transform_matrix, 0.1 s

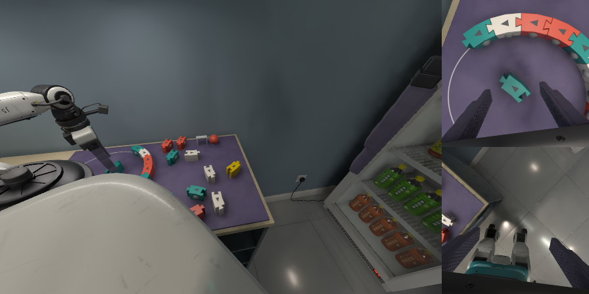R 371 -42 335, 0 0 -100, 0 -100 0, 128. L 97 644 79, 7 0 -100, 0 -100 0, 88. Base. Head 46 40. Camera 129 61 487, 53 55 -64, 72 -70 0
right matrix: 1.000 -0.001 0.001 0.371 -0.001 -1.000 0.002 -0.042 0.001 -0.002 -1.000 0.335; gripper: 0.128
left matrix: 0.997 -0.003 0.071 0.097 -0.003 -1.000 0.001 0.644 0.071 -0.001 -0.997 0.079; gripper: 0.088
base: 0.000 0.000 0.000
head: 0.800 0.700

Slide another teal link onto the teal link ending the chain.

right matrix: 1.000 -0.001 0.001 0.371 -0.001 -1.000 0.002 -0.042 0.001 -0.002 -1.000 0.336
left matrix: 0.925 0.379 0.009 0.096 0.379 -0.925 0.000 0.643 0.009 0.003 -1.000 0.080; gripper: 0.051
